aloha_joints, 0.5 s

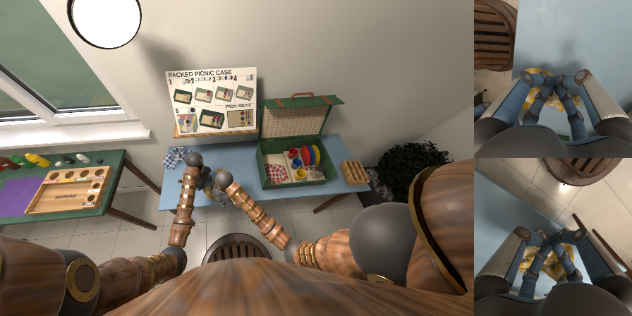R joints -41 -5 4 108 2 -99 -41, 419 25 70, 3 6 -100, 19 98 6, 4, tips 0 -13 174, 9 -3 171, -3 10 172, -11 0 173. L joints 24 0 -37 104 0 -104 -105, 523 144 81, 0 0 -100, 46 89 0, 2, tips 0 12 174, 8 1 172, 1 -10 172, -13 1 174. Torso joints 555. Base. Camera 103 -9 1006, 53 -7 -84, -13 -99 0
[0.422, 0.001, -0.641, 1.814, 0.000, -1.816, -1.827, 0.01, 0.000, 0.012, 0.174, 0.008, 0.001, 0.172, 0.001, -0.010, 0.172, -0.013, 0.001, 0.174, -0.723, -0.093, 0.065, 1.885, 0.030, -1.727, -0.714, 0.02, 0.000, -0.013, 0.174, 0.009, -0.003, 0.171, -0.003, 0.010, 0.172, -0.011, 0.000, 0.173, 0.555, 0.000, 0.000, 0.000]

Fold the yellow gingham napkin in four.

[0.422, 0.001, -0.641, 1.814, 0.000, -1.816, -1.827, 0.00, 0.000, -0.008, 0.160, -0.019, 0.000, 0.150, 0.000, 0.017, 0.150, 0.019, 0.000, 0.150, -0.549, -0.093, -0.096, 1.884, 0.016, -1.728, -0.732, 0.00, 0.000, 0.006, 0.160, -0.017, 0.000, 0.151, 0.000, -0.017, 0.151, 0.017, 0.000, 0.151, 0.555, 0.000, 0.000, 0.000]
